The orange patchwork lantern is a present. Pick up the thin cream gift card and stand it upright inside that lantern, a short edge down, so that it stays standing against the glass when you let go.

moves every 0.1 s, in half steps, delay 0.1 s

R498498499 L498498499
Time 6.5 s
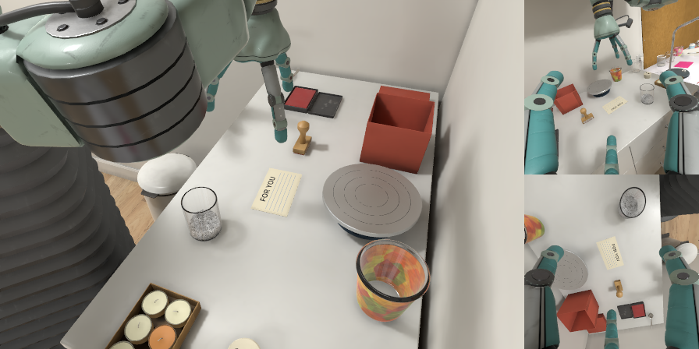C543 R498576371500600500461500592142t500418647i571541647m429541647e477528305 L456573426564512424429472436142t500582647i571459647m429459647e363610475

L498496499
Re501500504 L498490499e504492499
Re501496502 L498480499e504482499
Re501492502 L498470499e502472499
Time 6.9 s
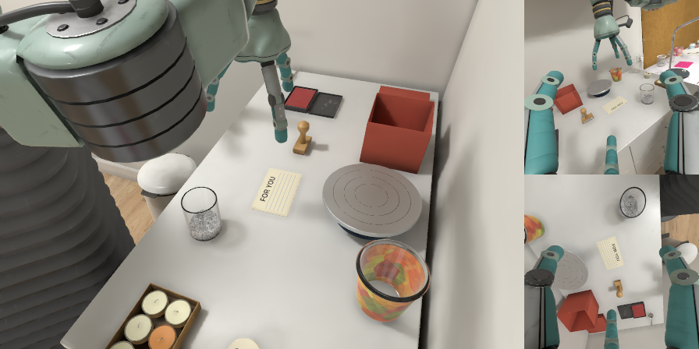C543 R498576371500600500461500592142t500418647i571541647m429541647e477528305 L456573426564512424429472436142t500582647i571459647m429459647e363609475

R496500499e502488501 L496460499e502462501
R496500499e502486501 L496454499e502454501
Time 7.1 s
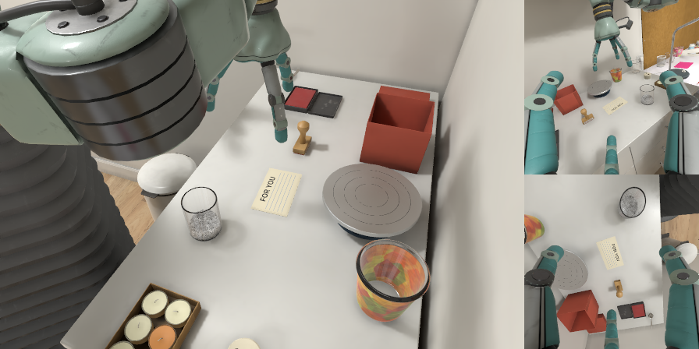C543 R498576371500600500461500592142t500418647i571541647m429541647e477527304 L456571426564512424429472436142t500582647i571459647m429459647e363606475

Re502484501 L496448499e502448501
Re502482501 L498444499e502444499
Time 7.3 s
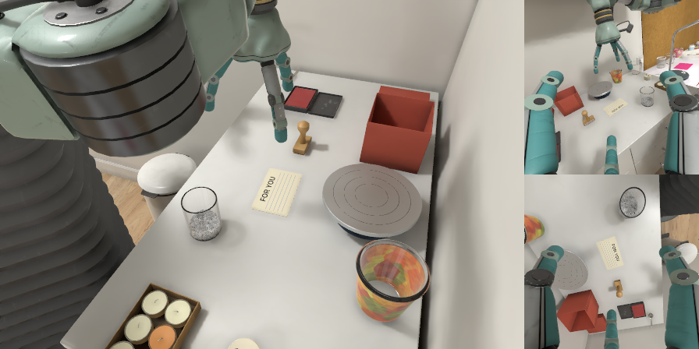C543 R498576371500600500461500592142t500418647i571541647m429541647e477526304 L456568426564512424429472436142t500582647i571459647m429459647e363605475

Re501480502 L498440499e502440499
Re499480502 L498440499e502440499
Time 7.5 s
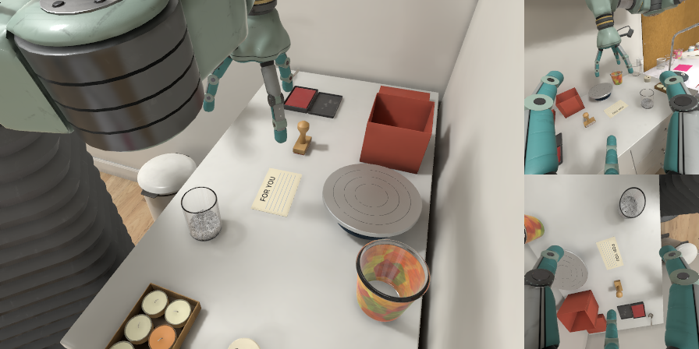C543 R498576371500600500461500592142t500418647i571541647m429541647e477524304 L456563426564512424429472436142t500582647i571459647m429459647e363599475

Re499480502 L498442499e502442499
R498498499e499482502 L498446499e502446499
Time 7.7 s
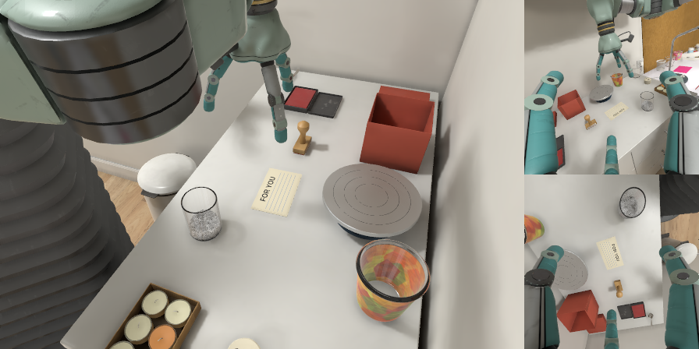C543 R498576371500600500461500592142t500418647i571541647m429541647e477523304 L456560426564512424429472436142t500582647i571459647m429459647e363596475

Re499484504 L498452499e502452499
R498496499e499486504 L498460499e502460499
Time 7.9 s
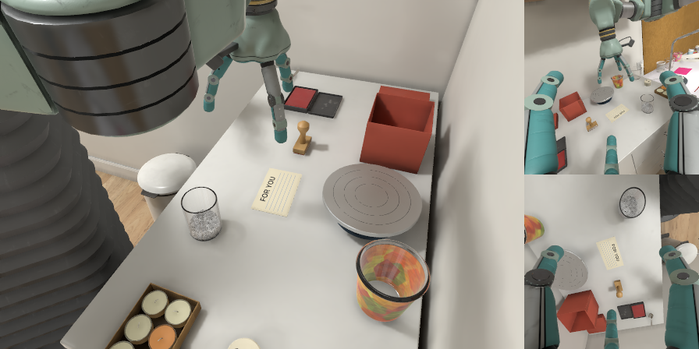C543 R498576371500600500461500592142t500418647i571541647m429541647e477521304 L456555426564512424429472436142t500582647i571459647m429459647e363590475

Re499490504 L496468499e502470499
L496478499e504480499
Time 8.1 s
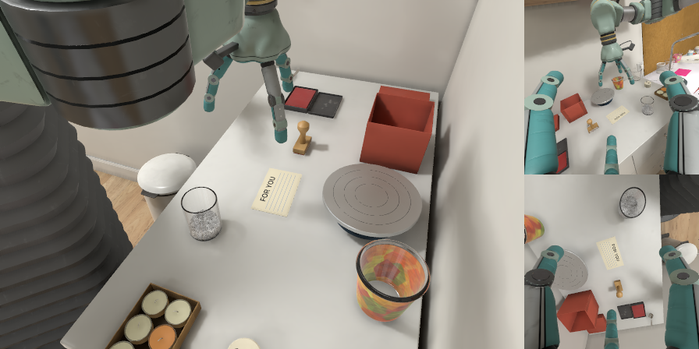C543 R498576371500600500461500592142t500418647i571541647m429541647e477520304 L456552426564512424429472436142t500582647i571459647m429459647e363589475

Le504490501
hold
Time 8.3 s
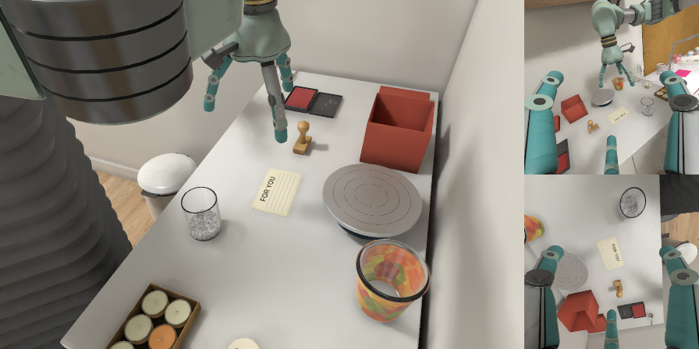C543 R498576371500600500461500592142t500418647i571541647m429541647e477519304 L456550426564512424429472436142t500582647i571459647m429459647e362587475

L498496499
hold
hold
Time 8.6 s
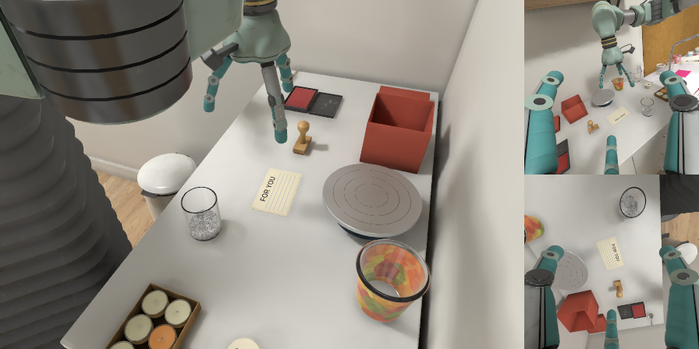C543 R498576371500600500461500592142t500418647i571541647m429541647e477519304 L456550426564512424429472436142t500582647i571459647m429459647e362586475

R501500504508490488500t500508500i493496500m507496500 L496500505502500501500
R506508508515480477500t500512500i490494500m510494500 L495502511506498502500
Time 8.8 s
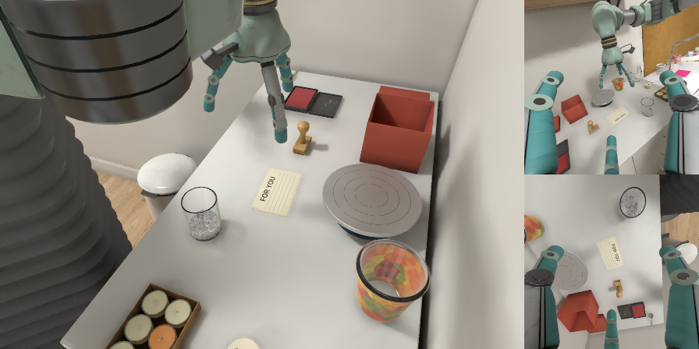C543 R498576371500600500461500592142t500418647i571541647m429541647e477519304 L456550426564512424429472436142t500582647i571459647m429459647e362586475

R516522515524468461500t500511500i490494500m510494500 L491508524510496503500
R525534522531460453500t500508499i491495499m509495499 L488512534513494506500
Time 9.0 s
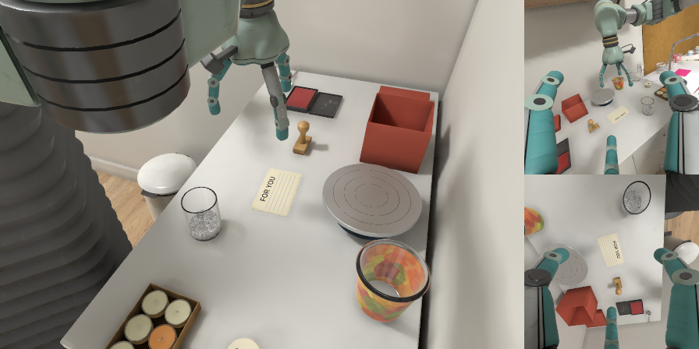C543 R499577372508599506454499589125t500429647i561535647m439535647e476521301 L455551427564513425429472435142t500582647i571459647m429459647e362586476

R534544527535452444500t500506500i491495500m509495500 L487516544515494506500
R538550532541446439500t500505500i491495500m509495500 L486518546517494507500
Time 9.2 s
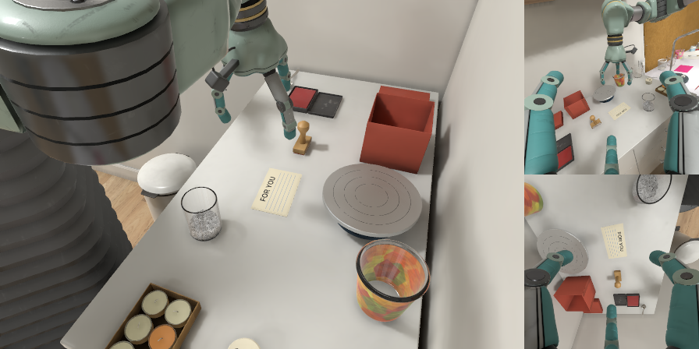C543 R502581374521597515444499583114t500433647i556532647m444532647e474526297 L455552430565517426431474433142t500582647i571459647m429459647e360584479

R542552533542442435500t500506500i496498500m504498500 L487516542515494506500
R544552534545442434500t500507500i496498500m504498500 L488510532511494505500
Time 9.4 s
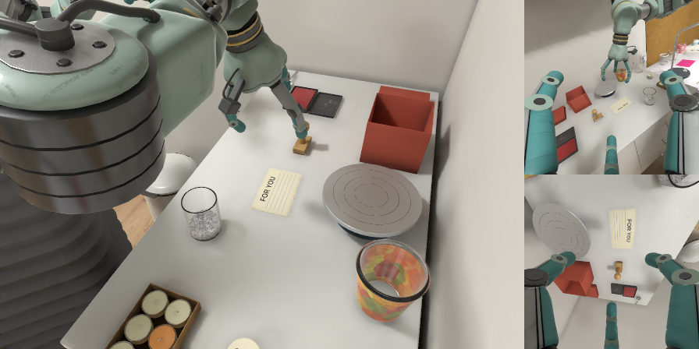C543 R505584376530592525435500576107t500436647i552530647m448530647e473528294 L454554433566520427432475431142t500582647i571459647m429459647e359583480

R545552532543442433500t500506500i500500499m500500499 L492504521
R545550530542442435500t500504501i489493500m511493500 L495500511504498501500
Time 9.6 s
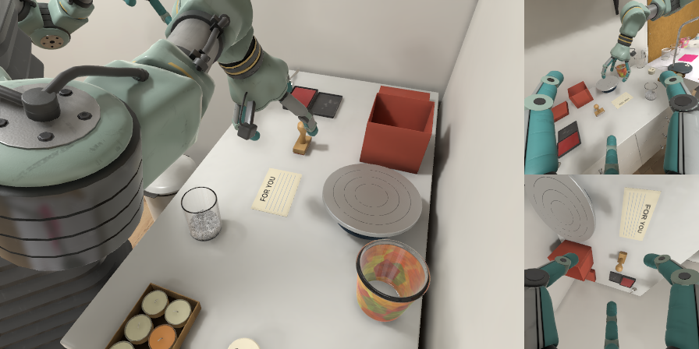C543 R510589380541580544423505563101t500441647i551529647m449529647e467538287 L453555436567524430434476429142t500582647i571459647m429459647e357581483

R546546526539444441500t500499500i498499500m502499500e456566464 L497498503
R546542522537448446500t500502500e468550480
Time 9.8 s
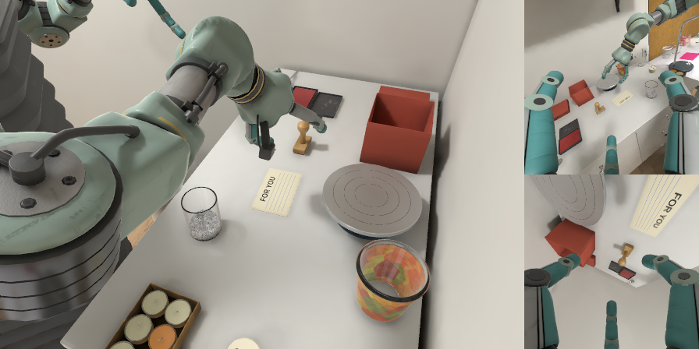C543 R513591383545571555417510555094t500442647i547527647m453527647e465542285 L453555437567524430434476429142t500582647i571459647m429459647e356581484

R545536517535454454500e483530495
R542530513534460462500e502504509
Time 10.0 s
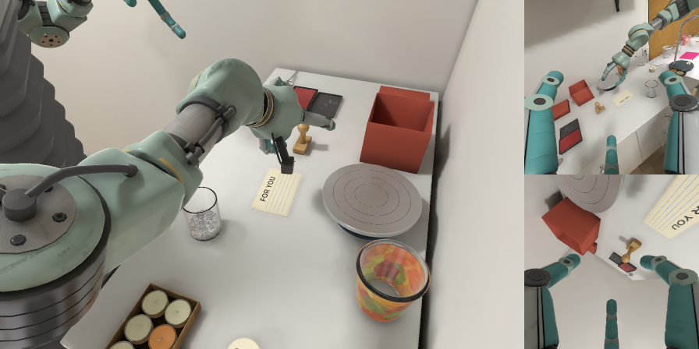C543 R517595385545556569411519541096t500443647i548528647m452528647e461547282 L453555437567524430434477429142t500582647i571459647m429459647e356581484

R541520504535470475500
R543508496536480486500e542442535
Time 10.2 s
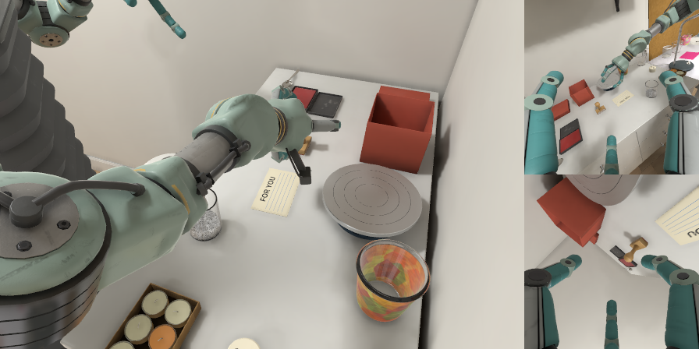C543 R519597386542549576409523536096t500444647i548528647m452528647e461547282 L453555437567525430434477429142t500582647i571459647m429459647e356581484

R542502483544494492500e527474529
R538500478554506493500e496532520
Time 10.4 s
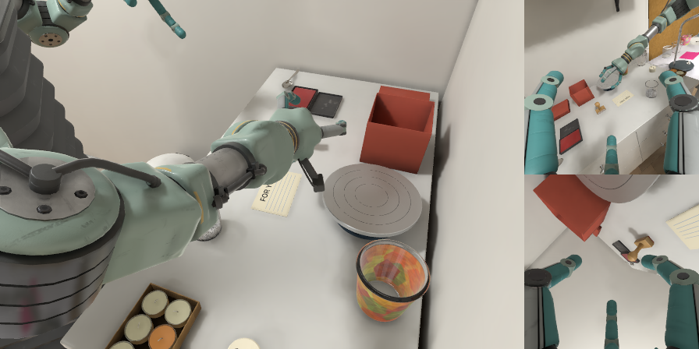C543 R524598386540538584408522533096t500444647i548528647m452528647e465542285 L453555437567524430434477429142t500582647i571459647m429459647e356581484

R522504475559520492500
R511504478557534490500
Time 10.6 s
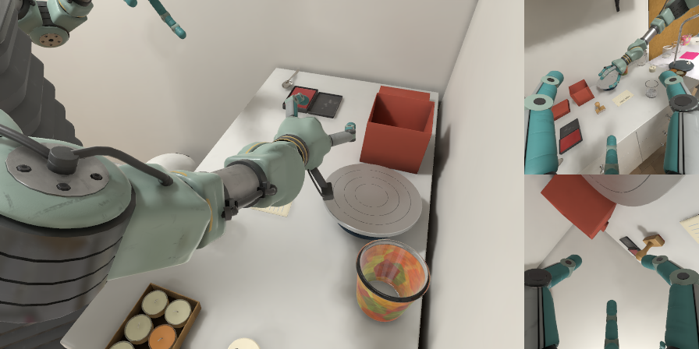C543 R526598385541528587409519537096t500444647i548528647m452528647e465543285 L453555437567524430434477429142t500582647i571459647m429459647e356581484

R504500478553548491500
R504498474547558495500
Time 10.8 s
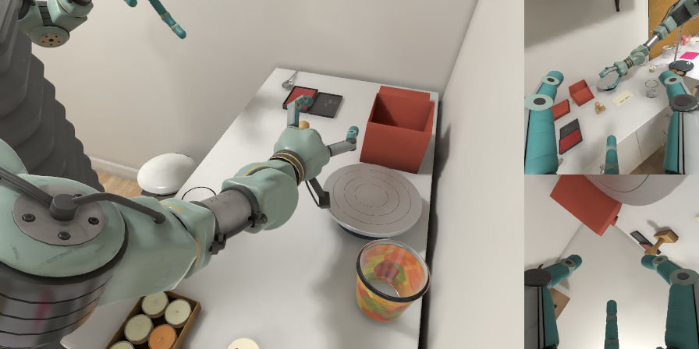C543 R527598384548514586413515546096t500444647i548528647m452528647e461552285 L453555437567524430434477429142t500582647i571459647m429459647e356581484

R502496471537560501500
R502496465527558506500
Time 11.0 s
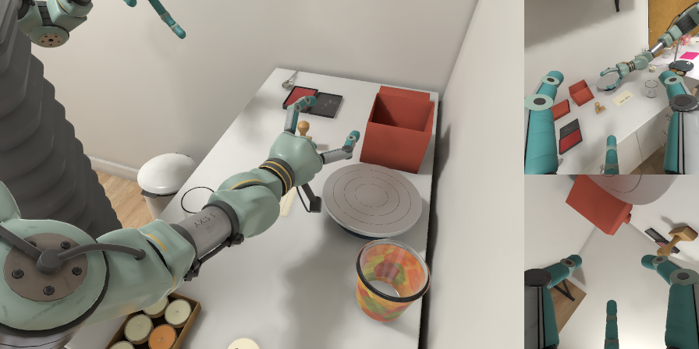C543 R527597382560503580421509560096t500444647i548528647m452528647e454563285 L453555436567524430434477429142t500582647i571459647m429459647e356581484

R501496463514552508500
R498500466500544508500
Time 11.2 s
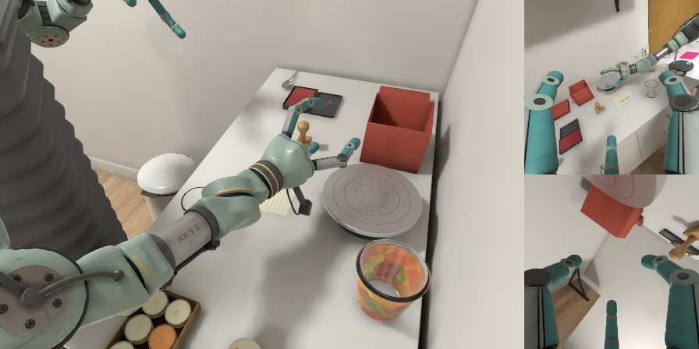C543 R528597379574498567433502574096t500444647i548528647m452528647e442577287 L453555437567524430434477429142t500582647i571459647m429459647e356581484

R493510473485538510500
R487522481471536512500
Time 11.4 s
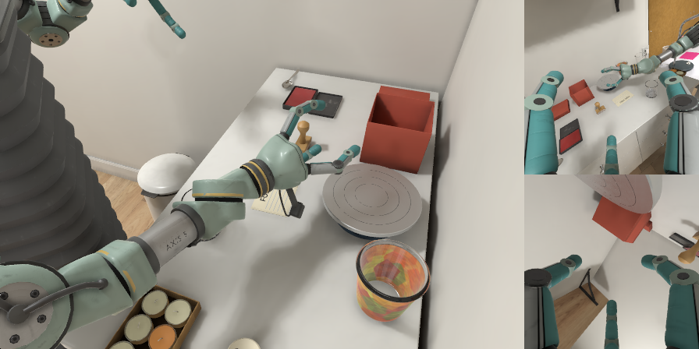C543 R528597377579500561439501579096t500444647i548528647m452528647e439579288 L453555437567524430434477429142t500582647i571459647m429459647e356581484

R479536486458536517500
R474548488445534523500
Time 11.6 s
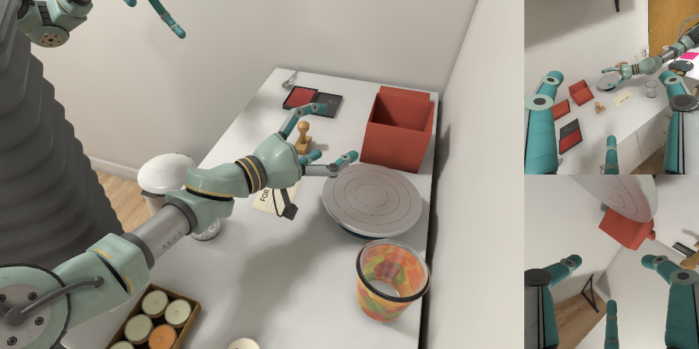C543 R528598375584506553446505584096t500444647i548528647m452528647e438579287 L453555437567524430434477429142t500582647i571459647m429459647e356581484

R468558488436532531500
R465560490430530538500
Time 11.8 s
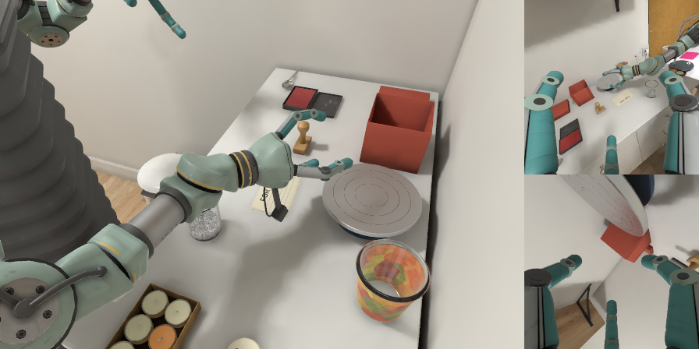C543 R526603374589520541456516588096t500444647i548528647m452528647e441578288 L453555437567524430434477429142t500582647i571459647m429459647e356581484

R463562491426526547500e544492557
R465558492421522556500
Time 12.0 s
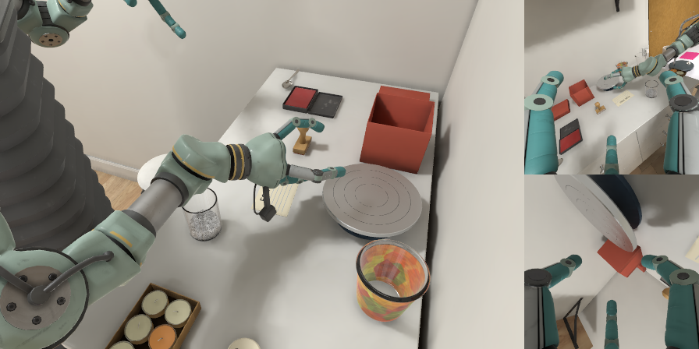C543 R523609373589536529460528587096t500444647i548528647m452528647e443577291 L453555437567524430434477429142t500582647i571459647m429459647e356581484

R467554490420520564500
R469550491420518572500
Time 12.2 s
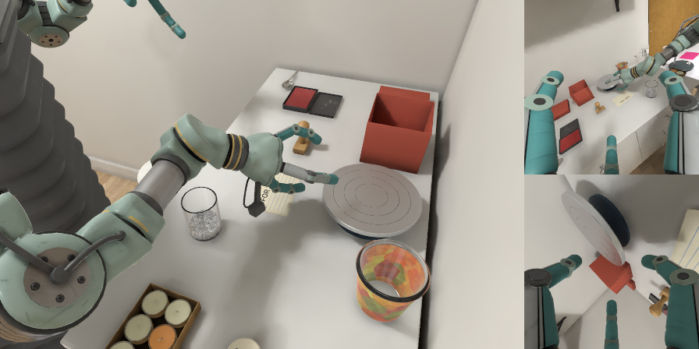C543 R521614371583554515460539583096t500444647i548528647m452528647e447577297 L453555437567524430434477429142t500582647i571459647m429459647e356581484

R471544491423518575500
R473540492425518578500
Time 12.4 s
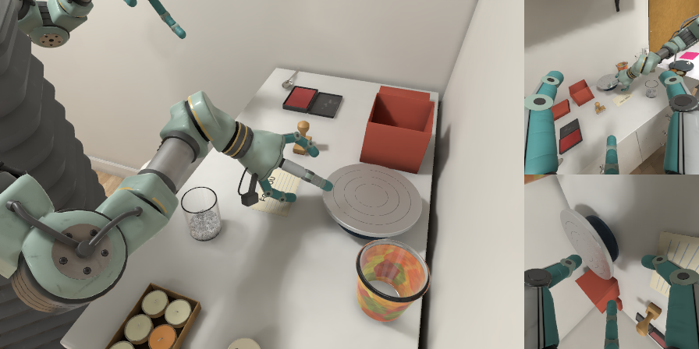C543 R520617370575566503457545578096t500444647i548528647m452528647e449577301 L453555437567524430434477429142t500582647i571459647m429459647e356581484

R475536495433518572500
R474532496439518565500
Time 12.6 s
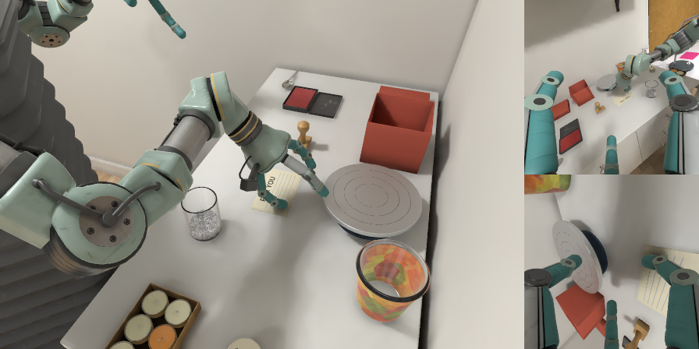C543 R518621369561578486451551571096t500444647i548528647m452528647e452577311 L453555437567524430434477429142t500582647i571459647m429459647e356581484

R476524497454514549500
R482512497470510531500
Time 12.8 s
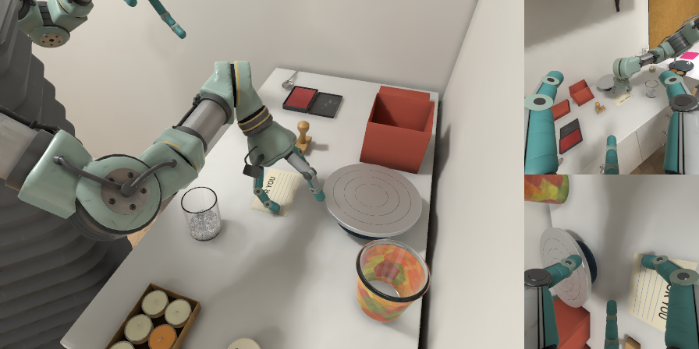C543 R515624369543584468445553564096t500444647i548528647m452528647e454576327 L453555437567524430434477429142t500582647i571459647m429459647e356581484

L497498497
hold
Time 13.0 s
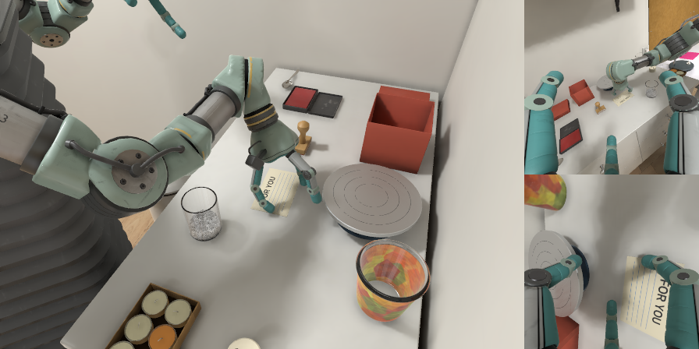C543 R514625369538585463443553563096t500444647i548528647m452528647e454576330 L453555437567524430434477429142t500582647i571459647m429459647e356581484

hold
R499498498500500500500
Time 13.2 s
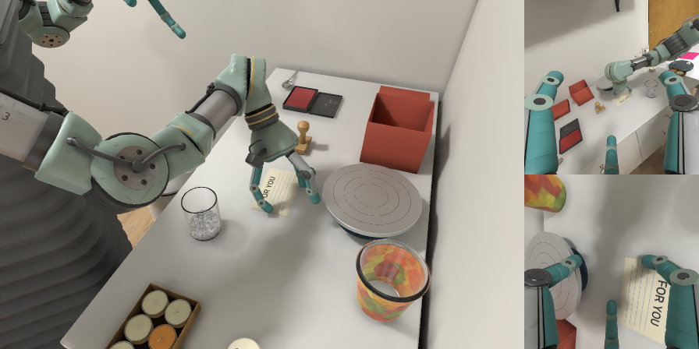C543 R514625368536585461443553562096t500444647i548528647m452528647e454575331 L453555437567524430434477429142t500582647i571459647m429459647e356581484

hold
hold
hold
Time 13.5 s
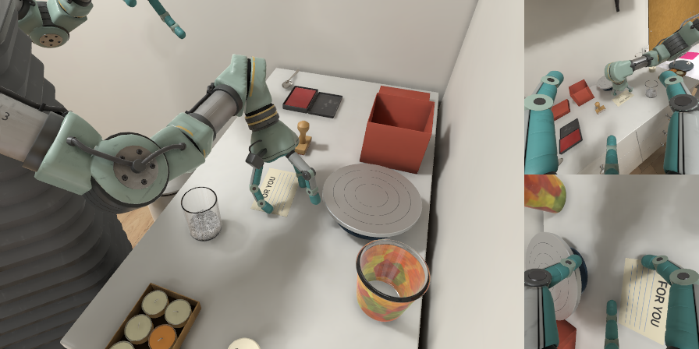C543 R514625368536585461442553562096t500444647i548528647m452528647e454575332 L453555437567524430434477429142t500582647i571459647m429459647e356581484

L497494497
hold
hold
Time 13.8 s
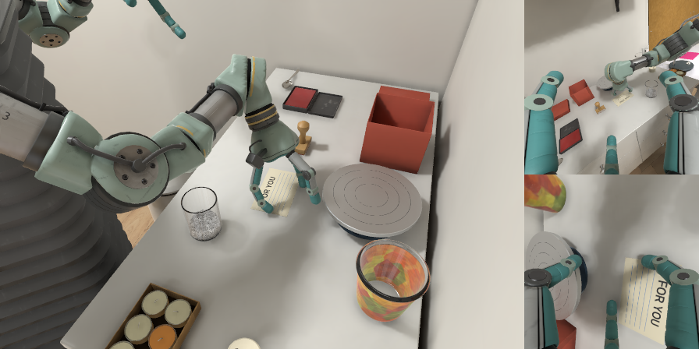C543 R514625369536585461442553562096t500444647i548528647m452528647e454575332 L453555437567524430434477429142t500582647i571459647m429459647e356581484

hold
hold
R499498498
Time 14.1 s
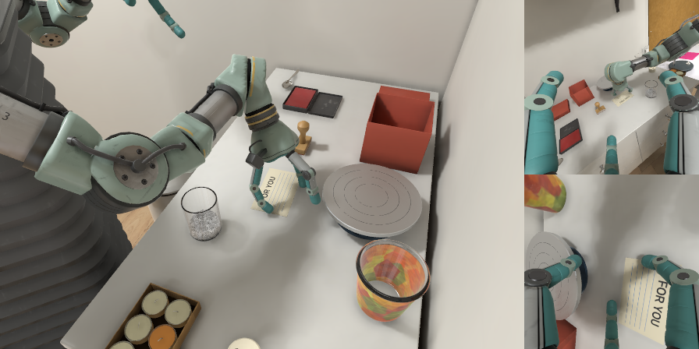C543 R514625368536585461442553562096t500444647i548528647m452528647e454575332 L453555437567524430434477429142t500582647i571459647m429459647e356581484

R498504499
R498508499
R498510501
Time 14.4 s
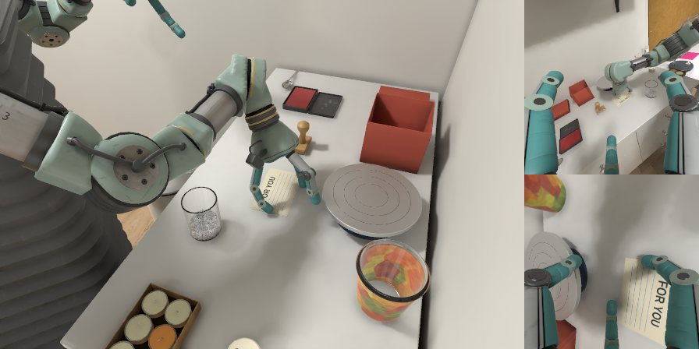C543 R514626368536585461443553562096t500444647i548528647m452528647e454575332 L453555437567524430434477429142t500582647i571459647m429459647e356581484

R498510501
R499496498
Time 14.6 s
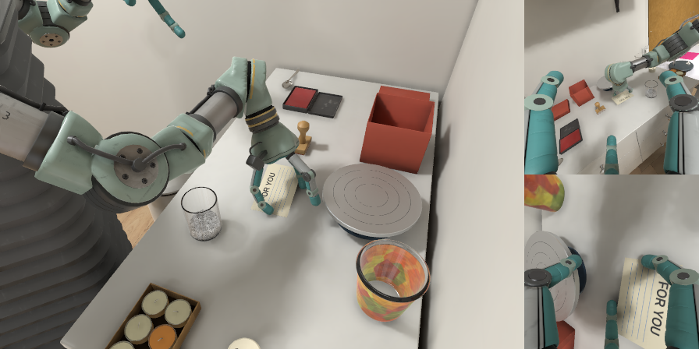C543 R514627369536585461442553562096t500444647i549527647m452528647e454575332 L453555437567524430434477429142t500582647i571459647m429459647e356581484

R497496497
hold
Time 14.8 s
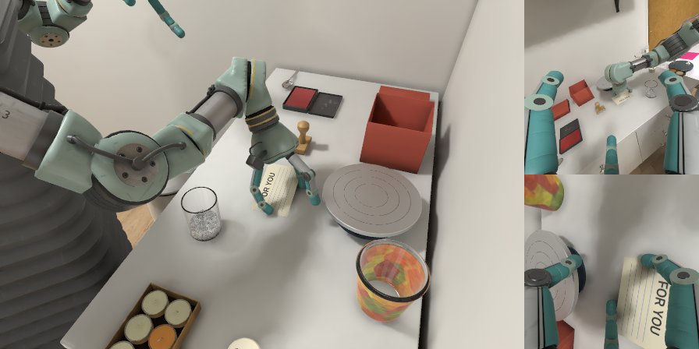C543 R514626369536585461442553562096t500444647i549527647m452528647e454575332 L453555437567524430434477429142t500582647i571459647m429459647e356581484

hold
hold
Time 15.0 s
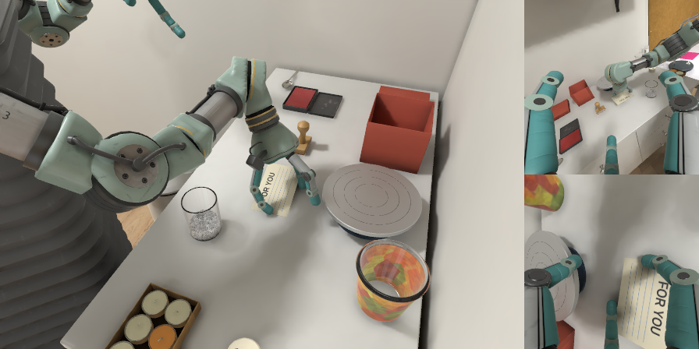C543 R514626369536585461442553562096t500444647i549528647m452528647e454575332 L453555437567524430434477429142t500582647i571459647m429459647e356581484

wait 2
R498494499i500501500
R499490498
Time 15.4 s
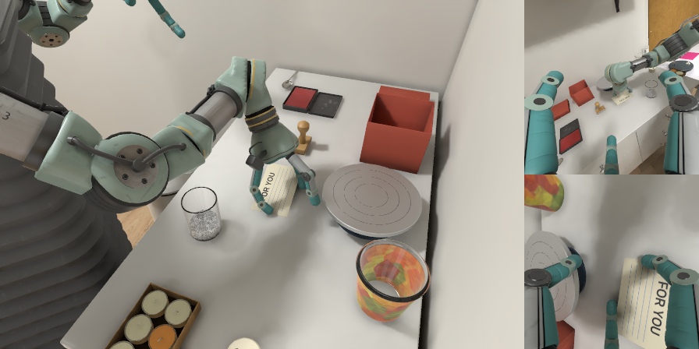C543 R514626369536585461442553562096t500444647i549528647m452528647e454575332 L453555437567524430434477429142t500582647i571459647m429459647e356581484

R495490496
R492490493500498500500
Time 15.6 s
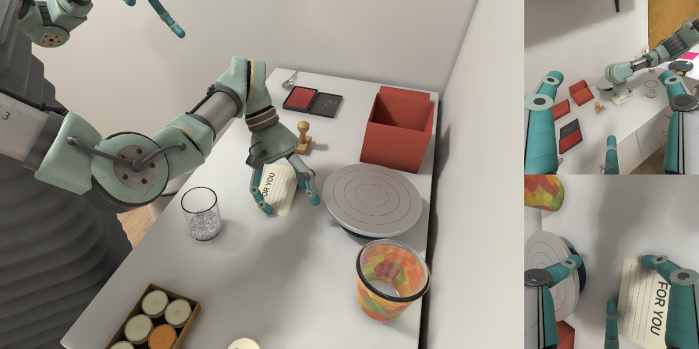C543 R514626369536585461442553562096t500444647i548528647m452528647e454575332 L453555437567524430434477429142t500582647i571459647m429459647e356581484

R490494491
R489496488
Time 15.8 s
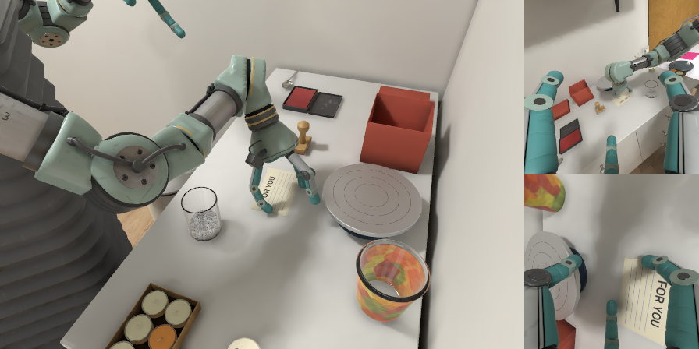C543 R513626369536585461442553562096t500444647i548528647m452528647e454576332 L453555437567524430434477429142t500582647i571459647m429459647e356581484

R490500491
R493502494
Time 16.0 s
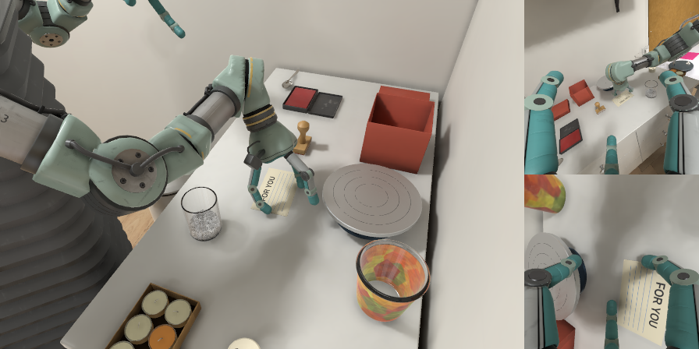C543 R513625368536585461442553562096t500444647i548528647m452528647e454576331 L453555437567524430434477429142t500582647i571459647m429459647e356581484

R497504497
R499506498
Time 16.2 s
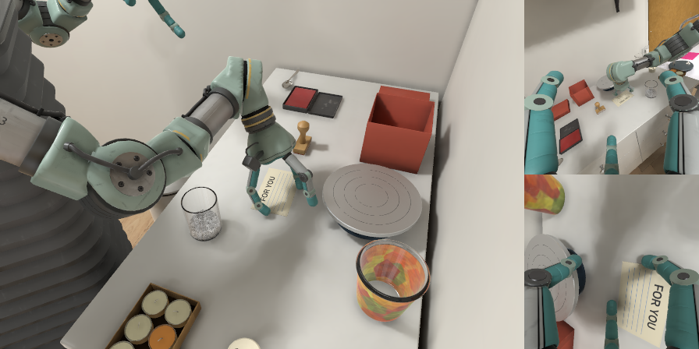C543 R512626367536585461442553562096t500444647i548528647m452528647e453577330 L453555437567524430434477429142t500582647i571459647m429459647e356581484

R499506498
R498506499
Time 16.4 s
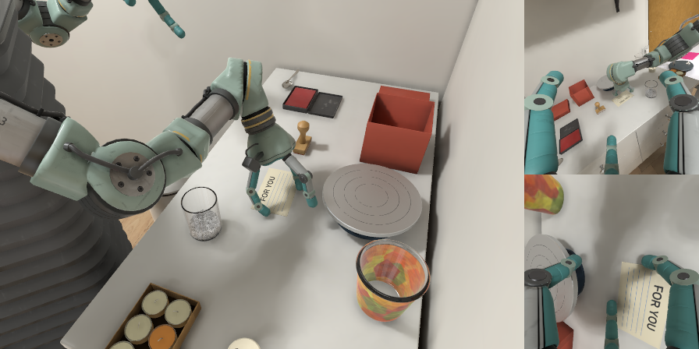C543 R512626367536585461442553562096t500444647i548528647m452528647e453577330 L453555437567524430434477429142t500582647i571459647m429459647e356581484

R496508499
R499496498
